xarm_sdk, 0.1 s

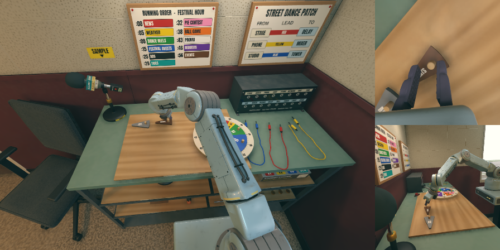R 736 218 63, 39 -22 -90, -51 -86 -1, 28. Camera 21 177 703, 71 -7 -71, -9 -100 0
arm.set_servo_cartesian([736.0, 218.2, 63.1, -179.6, -26.4, -30.5])
arm.set_gripper_position(326)

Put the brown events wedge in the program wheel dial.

arm.set_servo_cartesian([737.5, 220.8, 48.5, -179.6, -26.4, -30.5])
